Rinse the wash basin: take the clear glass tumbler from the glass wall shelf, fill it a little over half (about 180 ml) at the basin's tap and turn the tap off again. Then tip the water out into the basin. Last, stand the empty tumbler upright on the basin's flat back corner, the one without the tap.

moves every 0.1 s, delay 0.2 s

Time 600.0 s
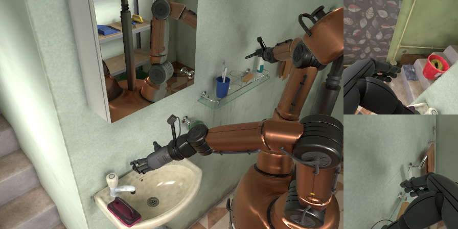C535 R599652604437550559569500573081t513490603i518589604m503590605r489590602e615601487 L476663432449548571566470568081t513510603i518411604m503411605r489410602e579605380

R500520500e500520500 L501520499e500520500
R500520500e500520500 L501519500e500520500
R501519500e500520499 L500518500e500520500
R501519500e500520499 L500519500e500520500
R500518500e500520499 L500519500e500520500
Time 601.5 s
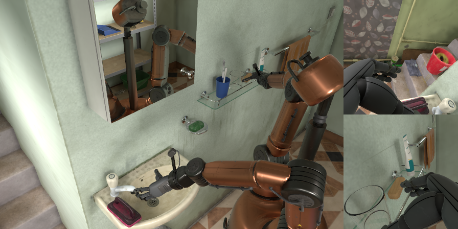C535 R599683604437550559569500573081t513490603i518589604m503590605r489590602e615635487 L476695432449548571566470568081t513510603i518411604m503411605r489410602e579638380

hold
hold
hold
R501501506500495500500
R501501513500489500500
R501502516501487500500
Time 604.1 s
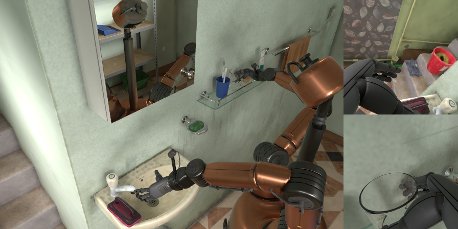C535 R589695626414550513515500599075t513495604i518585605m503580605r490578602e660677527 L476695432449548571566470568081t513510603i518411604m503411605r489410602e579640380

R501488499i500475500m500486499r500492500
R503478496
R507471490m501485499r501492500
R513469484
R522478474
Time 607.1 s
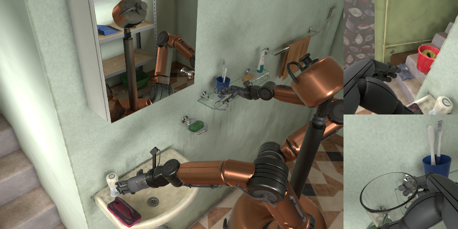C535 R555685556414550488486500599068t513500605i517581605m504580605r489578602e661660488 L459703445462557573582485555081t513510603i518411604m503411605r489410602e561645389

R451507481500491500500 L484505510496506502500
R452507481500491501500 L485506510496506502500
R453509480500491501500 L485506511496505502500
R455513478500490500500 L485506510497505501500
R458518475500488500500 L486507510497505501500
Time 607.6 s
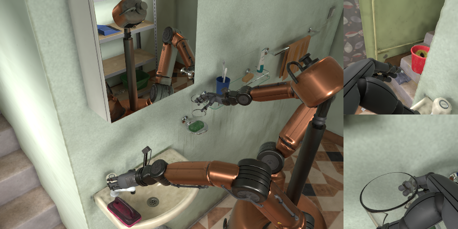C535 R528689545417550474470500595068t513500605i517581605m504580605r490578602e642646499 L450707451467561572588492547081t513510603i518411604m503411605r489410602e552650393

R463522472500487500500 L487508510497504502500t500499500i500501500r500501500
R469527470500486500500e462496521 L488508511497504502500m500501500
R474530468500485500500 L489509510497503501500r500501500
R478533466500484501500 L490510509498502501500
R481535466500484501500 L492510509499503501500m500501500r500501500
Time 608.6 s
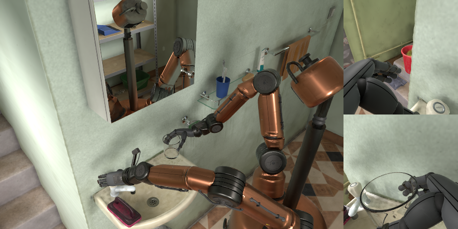C535 R497722510443550435424500565068t513500605i517581605m504580605r490578602e594642518 L439718462473567570593500536081t513509604i518412605m503413605r490412602e537663399

R483535472500488500500 L497511508i500502500m500501500r500502500
R483535475500490500500 L498511507i500501500r500501500
R483534478500493500500 L498511506t500499500r500502500e498504514
R483534481500495500500 L498512507i500501500m500502500r500501500e498505515
R484533484500497500500 L498512507t500499500m500501500r500502500e498506514
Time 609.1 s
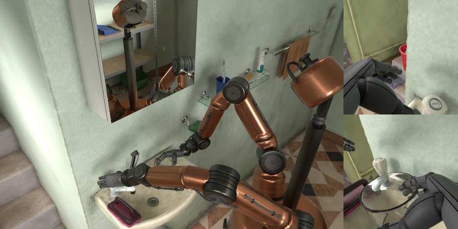C535 R487743493461550423411500546068t513500605i517581605m504580605r490578602e564653518 L437725466474567569594500535080t513507604i518415605m503414605r490414602e535667405

R484532487 L498511507t500494501i500504501m500502500r500501500e497507511
R484531488 L498510507t500498500i500501500m500501500r500501500e496507508
R484531489 L498509505m500502500
R485531490 L498508504m500501500r500501500
R487527492500500500500 L499507504
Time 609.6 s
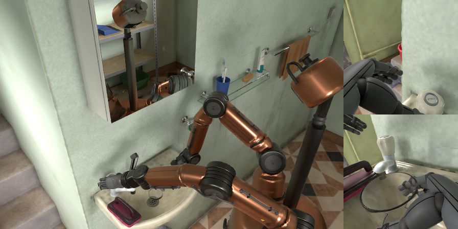C535 R478761485464550421409500542068t513500605i517581605m504580605r490578602e544668515 L435731470474567569594500535074t513503605i518418606m503416605r490416602e533670411

R490520493 L500505503
R495510497
L500499500
R501499500
hold
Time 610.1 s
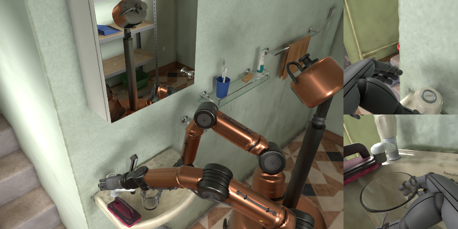C535 R472772482464550421409500542068t513500605i517581605m504580605r490578602e535680513 L435734471474567569594500535075t513504604i518417605m503417605r490416602e531673412

R500499500 L501501501
R497497500 L500505505
R493496499 L499509510m500501500
R490497498 L498512513
R490499497 L498513513t500499500r500501500
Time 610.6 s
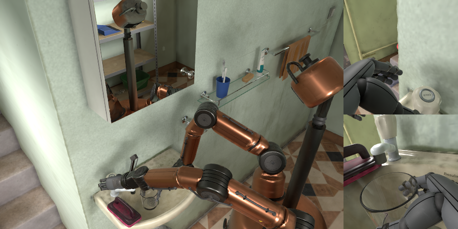C535 R471772482464550421409500542068t513500605i517581605m504580605r490578602e535680513 L434736473474567570594500535075t513504604i518417605m503417605r490416602e531674412

R491499496 L498513512i500501500m500501500
R490499496t502544492i501476500m499486499r500491501 L497511511t500495500i500505500m500505500r500505500
R490499496 L497510510t500495500r500505500
R490498497 L497509508t500495500i500504500m500505500r500505500
R491498497 L498505505t499495500i500504500m500505500r500505500
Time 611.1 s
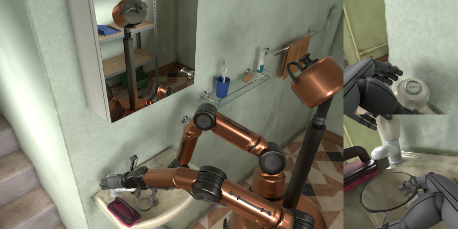C535 R465772480464550421409500542068t513500605i518580605m503580605r489578602e534681511 L433743480474567569594500535069t513501605i518420605m503420605r490419602e528681417

R491499496r500493500 Lt499495500i500505500m500505500r500505500
R491499496 L501499500t500495500m500505500r500505500
R492499497 Lt500495500i500504500m500505500r500505500
Lt500496500i500505500m500505500r500505500
Lt500496500m500505500r500505500
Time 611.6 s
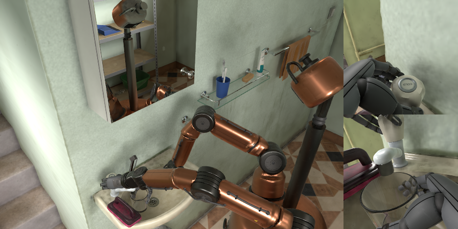C535 R460772478464550421409500542068t512500605i518580605m503580605r489578602e532683510 L432745481474567569594500535055t513494604i517427605m503427605r490427602e527683419

Lt500501500i500505500m500505500r500505500
Li501500500m500505500r500505500
R500499500 Lt500493500i500503500m500501500
Lt502474496i500512499m500505499
Lt503460489i499521496m500509497
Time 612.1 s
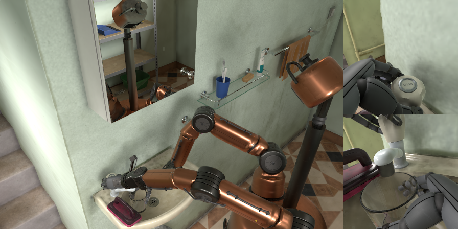C535 R459772478464550421409500542068t512500605i518580605m503580605r489578602e532683509 L432745481474567569594500535050t512494604i518431605m504433605r490434602e527683419

Lt504458486i499524495m500512497
Lt505458485i499526494m500515496r500503500
hold
L499499499500499500500
L500499500500492500500i500527493r500506499
L501499500500484500500
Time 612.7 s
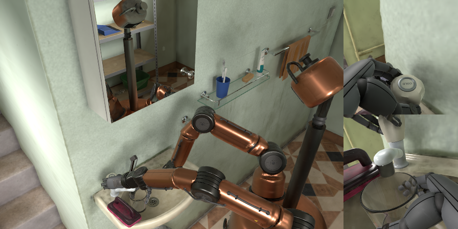C535 R459772478464550421409500542068t512500605i518580605m503580605r489578602e532683509 L432745481474567569594500535044t512489605i517431605m503433605r490437602e527683419

L501499500501481500500
L501500500500480500500
L501499501500480500500
L501499501500479500500t508457485i498525494
L501499501500479501500
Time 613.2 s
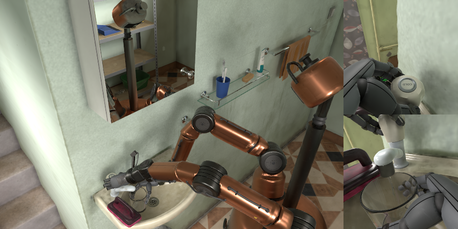C535 R459772478464550421409500542068t512500605i518580605m503580605r489578602e532683509 L433745481456567559580499560044t510490604i519432605m503433605r489438602e529683425

L501499501500479501500
L501499500500480500500
L501499500500481500500
L500500500500487500500t509457484
L500500499
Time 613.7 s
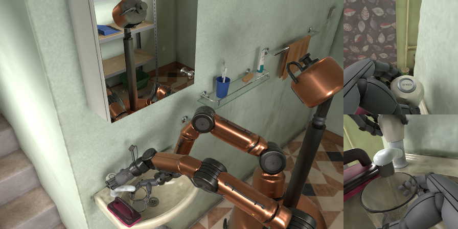C535 R459772478464550421409500542068t512500605i518580605m503580605r489578602e532683509 L433745482437567540553500585044t510490604i518433605m503433605r489438602e531690436

hold
hold
hold
Rt503544492i499477500m500486499r501492500 Lt510457484
hold
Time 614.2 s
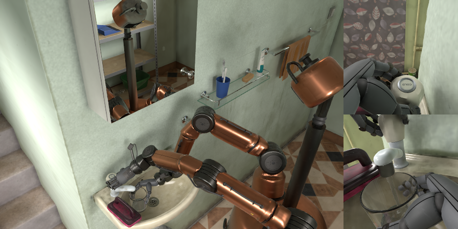C535 R459772478464550421409500542068t512500605i518580605m503580605r489578602e532683509 L433745482435567535547500588044t510490604i518433605m503433605r489438602e532695440

hold
hold
hold
hold
hold
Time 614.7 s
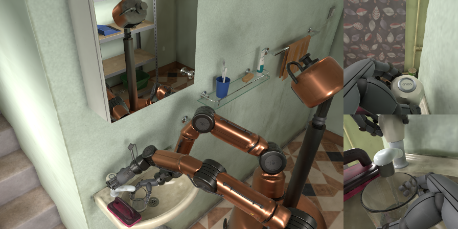C535 R459772478464550421409500542068t513500605i517580605m503580605r489577602e532683509 L433745482434567535547500588044t511490604i518432605m503433605r489438602e532695440

hold
hold
hold
hold
hold
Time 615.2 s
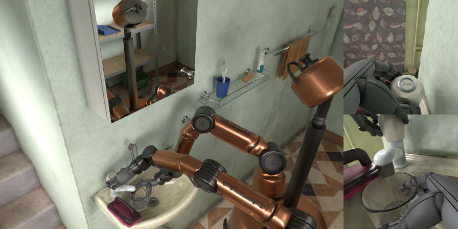C535 R459772478464550421409500542068t513500605i517580605m503580605r489577602e532683509 L433745482434567535547500588044t511490604i518432605m503433605r489438602e532695440

hold
Lt511457484
hold
hold
hold
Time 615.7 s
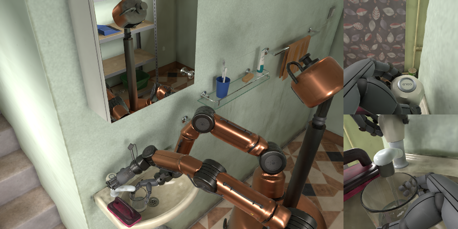C535 R459772478464550421409500542068t513500605i517580605m503580605r489577602e532683509 L433745482434567535547500588044t512490604i518432605m503433605r489438602e532695440

hold
hold
hold
hold
hold
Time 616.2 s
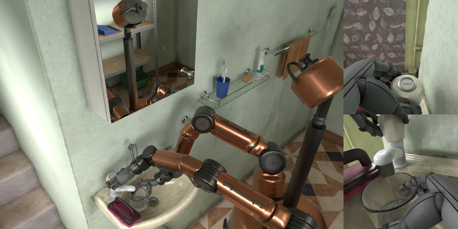C535 R459772478464550421409500542068t513500605i517580605m503580605r489577602e532683509 L433745482435567535547500588044t512490604i518432605m503433605r489439602e532695440

hold
hold
hold
hold
hold
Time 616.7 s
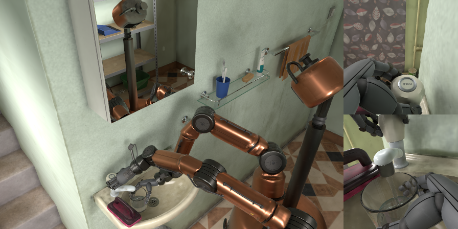C535 R459772478464550421409500542068t513500605i517580605m503580605r489578602e532683509 L433745482435567535547500588044t512490604i518432605m503433605r489439602e532695440

hold
hold
Rt502544492m501486499
hold
hold
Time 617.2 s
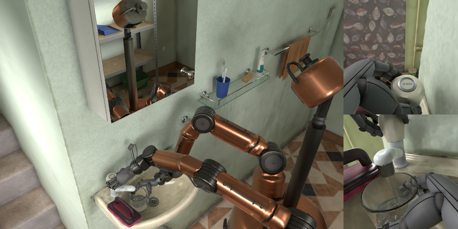C535 R459772478464550421409500542068t513500605i517580605m503580605r489578602e532683509 L433745482435567535547500588044t512490604i518432605m503433605r489439602e532695440

hold
hold
hold
hold
hold
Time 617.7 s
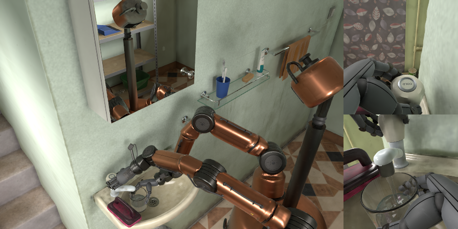C535 R459772478464550421409500542068t512500605i517580605m503580605r489578602e532683509 L433745482435567535547500588044t512490604i518432605m503433605r489439602e532695440

hold
hold
hold
hold
L499498499500501500500
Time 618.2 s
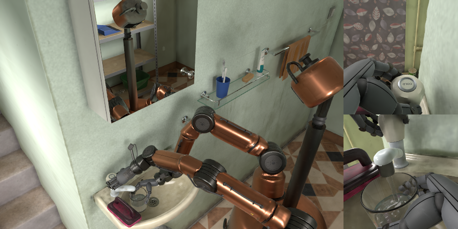C535 R459772478464550421409500542068t512500605i517580605m503580605r489578602e532683509 L433745482435567535547500588044t512490604i518432605m503433605r489439602e532695440

L499498498500507500500
L498498498501513500500
L498498498501516500500t507457484
L498497498501517500500
L498497499502517500500t504456484m501512497r500500501
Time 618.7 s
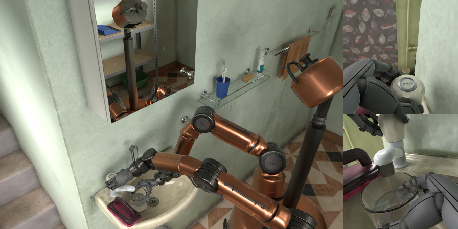C535 R459772478464550421409500542068t512500604i517580605m503580605r489578602e532683509 L433745481438568541556501583045t515491605i517433605m503434605r490440601e531691436

L498498499502518500500
L498498499501518500500
L498498499501518499500t504456484r500499500
L498498499501518499500r500498500
L498498499501518499500
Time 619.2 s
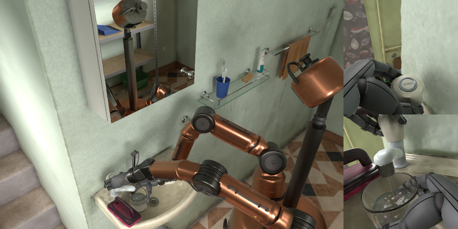C535 R459772478464550421409500542068t512500604i517580605m503580605r489578602e532683509 L432745481455567559580501560044t515491605i517433605m503435604r489440602e530684427

L499498499501518499500t503456484i500524494r500504499
L499499499501518499500r500506499e498500493
L499500499501517500500e504499511
L499498500501516500500r500499500
L501498500501511500500t503456484m500511498r500497500
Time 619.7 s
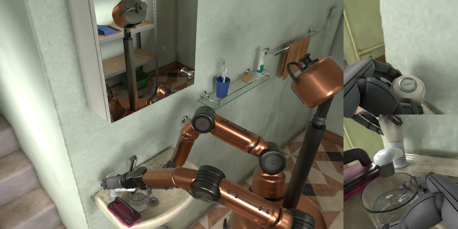C535 R459772478464550421409500542068t512500604i517580605m503580605r489578602e532683509 L432745481476568570595500532044t514491605i516433605m503435604r489441602e527684420

hold
L502498500501503499500t501456484m501510498r501502500
L502498500r501506499
hold
Lt500461488i501520496m501508498r500501500
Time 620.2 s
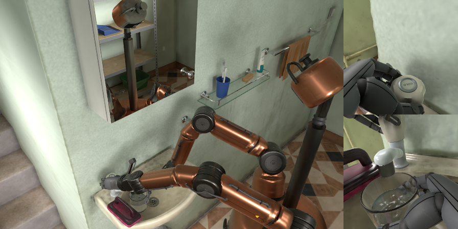C535 R459772478464550421409500542068t512500604i517580605m503580605r489578602e532683509 L432745481483567572598501522044t515491605i516433605m503436604r490440602e529684425

R509498503500502500500i501476500r500492500 Lt499483498i501508500m500504500r500499500
R519498508501505500500 Lt500501500i500499500m500499500
R526498511501507501500 Lt500502499i500497500m500497500r500497500
R531497514501508501500 Lt500504499i500495500m500495500r500495500
R532493521505509501500e509484500 L504492495t500512498i500486500m500485500r500482500
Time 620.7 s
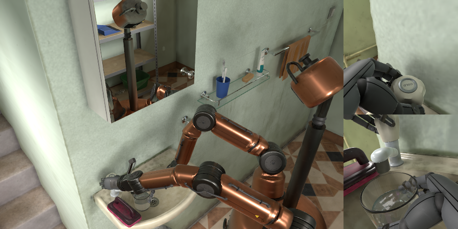C535 R464772480459550424412500547068t512499604i517580605m503580605r489578602e533681510 L432745481483567572598501522048t515494605i516432605m502435604r490440602e529684425

R530488527510509501500 L504485488t499514499i501486501m500483501r500481500
R526484530513509502500 L505480482t498508500i502490500m501490501
R522483533515508502500 L506476479t498501501i502498500m501496500r500493500
R517483529517507502500 L509474475r500496500
R514484523517507501500 L512475469t499500501i500499500m500497500r500496500
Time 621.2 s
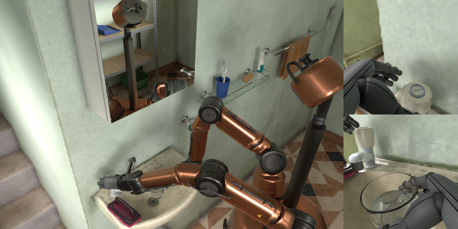C535 R480767494446560441421488561068t512499604i518580605m503580605r489578602e539672510 L433738476485567573598500520076t514507604i517417606m503419605r490420602e530679422

R511486513517506499500 L515477463i500498500
R507488505518505498500 L518478459t500502500i500497500m500496500r500496500e517471472
R504489501518504498500t504547491i499475500r501494500 L520479457t500502500i500497500m500497500
R503489500517503498500 L520480457t500503499i500497499m500496500r500496500
R502490499517500497500 L520481458t500503499i500498499r500497500
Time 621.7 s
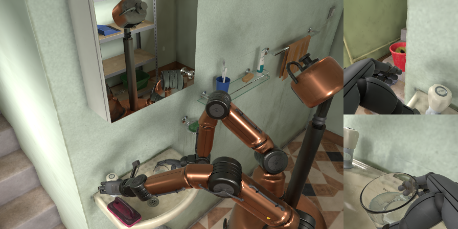C535 R485760504441575470428468562068t512499604i518580605m503580605r489577602e545662505 L441725456485567573598500520079t512507604i517414605m503415605r490415602e538664409

R500490498516498497500 L519481461t500503499i500497499m500497500r500497500
R499490498515496497500 L515485468m500498500r500498500
R499491498515495496500 L511490477
R498492498515494496500e506494484 L506494488
R498491498515494497500
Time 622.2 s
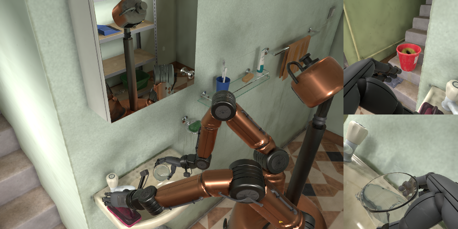C535 R486756504446584494425455548068t513499605i517580605m503580605r489577602e548657496 L450715436485567573598500520081t512510603i517413605m503411605r489410602e549652395

R498491497515494497500
R499492497514494496500
R499492496514494496500
R498492496514494496500
R498493496514494496500
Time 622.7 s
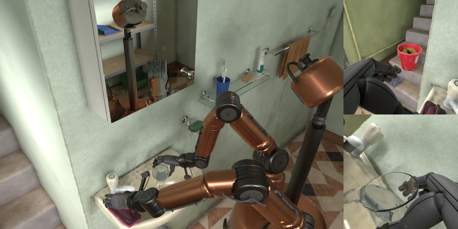C535 R485752503452587512417451526068t514499605i517580605m503580605r489577602e551653488 L451714434485567573598500520081t512510603i517412605m503411605r489410602e550651393

R499494495514494496500
R499494495514493496500
R499493495514493496500 L501499499
R499494494514494496500
R499494494515494496500
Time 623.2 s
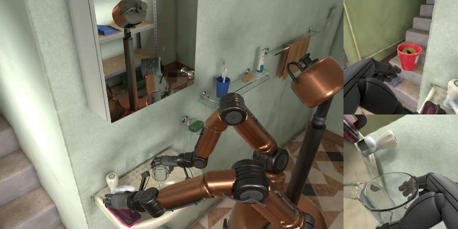C535 R484749501456585530411454502068t514499605i517580605m503580605r489577602e554651481 L451714434485567573598500520081t512510603i517412605m503411605r489410602e550651393

R498494494515493496500
R499495493515493496500
R499496493516493496500
R500496493516493496500
R500496493515493496500
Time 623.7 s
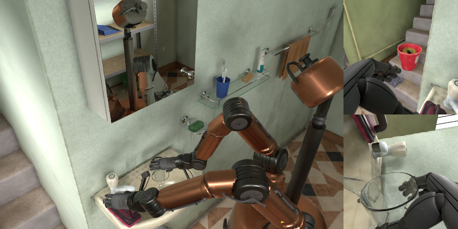C535 R483747499458577547409464478068t514499605i517580605m503580605r489577602e556651472 L451714434485567573598500520081t512510603i517412605m503411605r489410602e550651393

R500496494514494496500
R500497496509496498500
hold
hold
hold
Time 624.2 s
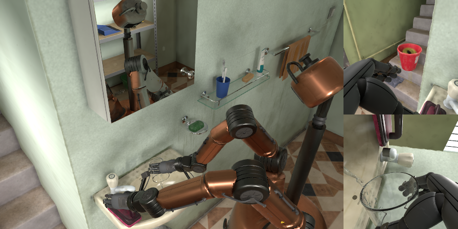C535 R482745496457568560411476462068t514500605i517580605m503580605r489577602e558652463 L451714434485567573598500520081t512510603i517412605m503411605r489410602e550651393

hold
hold
Rt500546491m500486499r500494500 L500500500
hold
hold
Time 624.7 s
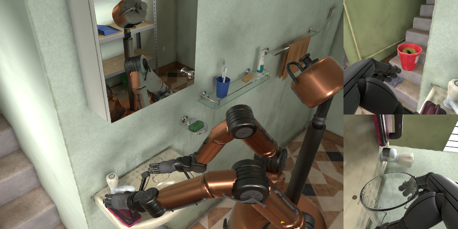C535 R482745496457568560411476462068t514500605i517580605m503580605r489577602e558652463 L451714434485567573598500520081t512510603i517412605m503411605r489410602e550651393

hold
hold
hold
R502499504496504504500
R503499507491508507500
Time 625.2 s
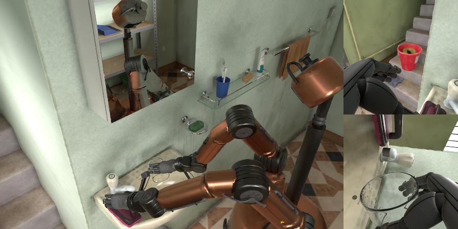C535 R482745496457568560411476462068t514500605i517580605m503580605r489577602e558652463 L451714434485567573598500520081t512510603i517412605m503411605r489410602e550651393

R504499509489509509500
R504498509489510510500
R504498510488511510500
R504499509488511511500
R505499510489510511500
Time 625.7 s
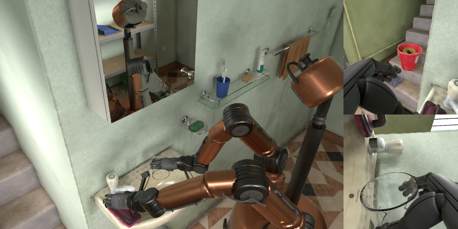C535 R484745500456571555411460479068t514500605i517580605m503580605r489577602e556653466 L451714434485567573598500520081t512510603i517412605m503411605r489410602e550651393

R505498510489510510500
R504498509488510510500
R504499509488510510500t499546491r501494500
R504499509488510510500
R505499510488511510500
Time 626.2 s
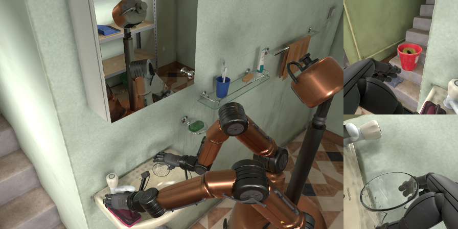C535 R486745505451574546421440511068t514499605i517580605m503580605r489577602e553654469 L451714434485567573598500520081t512510603i517412605m503411605r489410602e550651393

R505499510489511510500
R504498510489510510500
R504498509488510510500
R504499509488511510500
R504499509489511510500
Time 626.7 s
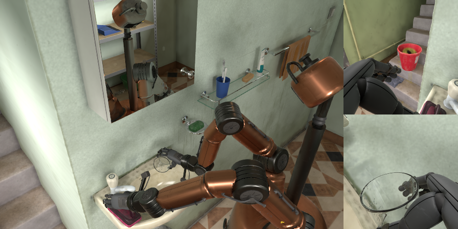C535 R488744511445573539439432541068t513499604i517580605m503580605r489577602e550656473 L451714434485567573598500520081t512510603i517412605m503411605r489410602e550651393

R505499510489510510500
R505499510488510511500
R505499510488511511500
R504498509488511510500
R504498509488510510500t502546491
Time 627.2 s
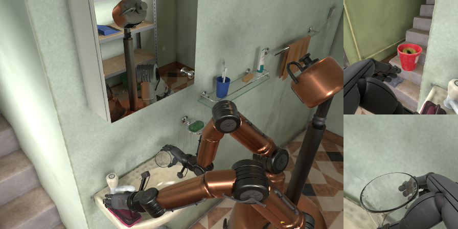C535 R490744516438570534463435566068t512499604i517580605m503580605r489577602e548657477 L451714434485567573598500520081t512510603i517412605m503411605r489410602e550651393

R504499509488510510500
R504499509489510510500
R505499509489510510500
R505499509488510510500
R504499509488510510500
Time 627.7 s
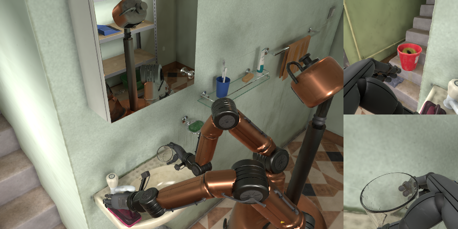C535 R492744520432566532487446583068t512499604i517580605m503580605r489577602e547657482 L451714434485567573598500520081t512510603i517412605m503411605r489410602e550651393

R504499509488511510500
R504499509488511510500t503546491
R505499509488510510500
R505499508488510510500
R504499509488511510500
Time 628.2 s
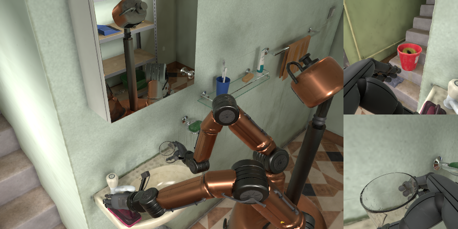C535 R494744526425558532517470594068t512500604i517580605m503580605r489577602e548656487 L451714434485567573598500520081t512510603i517412605m503411605r489410602e550651393

R503500509489510510500
R503503511489509509500
R501511515491507507500
R498518516495505504500t504546491
R497519513498502502500
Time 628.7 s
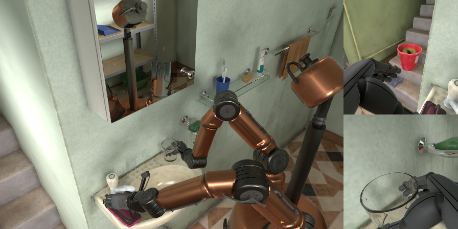C535 R495745532421551534537496593068t512500604i517580605m503580605r489578602e550654493 L451714434485567573598500520081t512510603i517412605m503411605r489410602e550651393

R498516509
R500512505
R501508501
R501504499
hold
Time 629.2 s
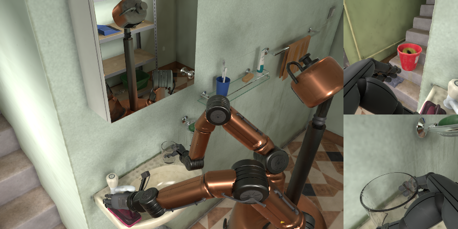C535 R494754537421550535540500592068t513500605i517580605m503580605r489577602e543661495 L451714434485567573598500520081t512510603i517412605m503411605r489410602e550651393

hold
Rt502536496i499481501m500489500r500495500
R500501500t500512501i500493501m500496500r500498500
Rt500499500i500501500m500501500r500501500
Rt500497500i500503500m500503500r500503500
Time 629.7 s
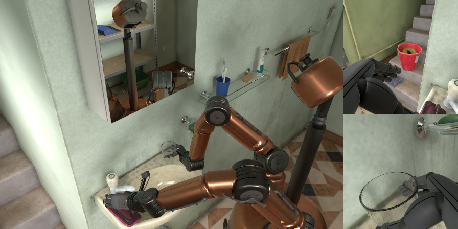C535 R494755537421550535540499592068t514499605i517581605m503580605r490578602e542662495 L451714434485567573598500520081t512510603i517412605m503411605r489410602e550651393

R500500499t500496500i500505500m500505500r500505500
R502499499t499492499i500505500m500509500r500512500
R507495497i500506498r500510500
R514491494t499496499m500504500r500506500
R519488491i500503499r500502500
